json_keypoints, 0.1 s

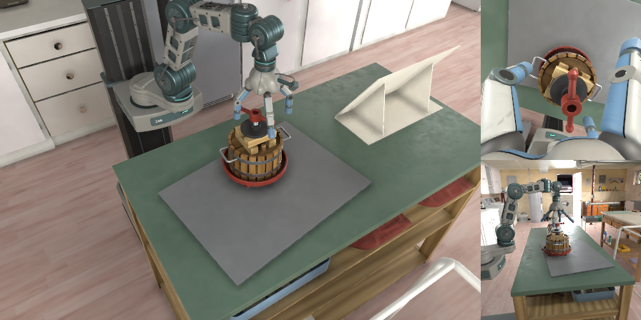R 569 202 1106, 0 0 -100, -38 -92 0, 140, tips 0 -79 158, 124 0 138, 0 80 158, -124 0 138. Base. Camera 1322 -326 1832, -60 36 -71, 52 86 -1
{"arm": {"points": [568.2, 202.4, 1225.8, 599.0, 276.0, 1105.8, 538.1, 128.4, 1105.8], "thumb": [0.0, -78.8, 157.7], "index": [123.6, 0.0, 138.5], "middle": [0.0, 79.9, 157.7], "ring": [-124.1, 0.0, 137.9]}, "base": [0.0, 0.0, 0.000]}

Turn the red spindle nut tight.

{"arm": {"points": [555.5, 227.8, 1225.7, 580.2, 293.2, 1105.6, 531.5, 162.1, 1105.7], "thumb": [0.0, -68.8, 157.7], "index": [124.2, 0.0, 138.3], "middle": [0.0, 68.9, 157.7], "ring": [-123.8, 0.0, 137.7]}}
